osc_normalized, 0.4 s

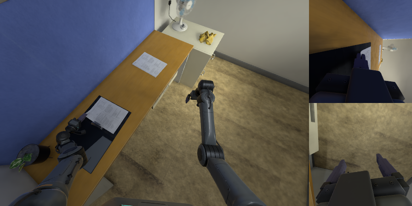R 584 -265 131, 0 0 -100, 0 -100 0, 94. L 448 587 28, 89 -15 -42, 34 -39 86, 2. Base. Camera 220 4 867, 41 3 -91, 7 -100 0

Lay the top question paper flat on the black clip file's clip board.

[0.000, 0.000, 0.000, 0.000, 0.000, 0.000, -1.00, -0.005, 0.003, -0.001, 0.000, 0.000, 0.000, 0.69, 0.000, 0.000, 0.000]
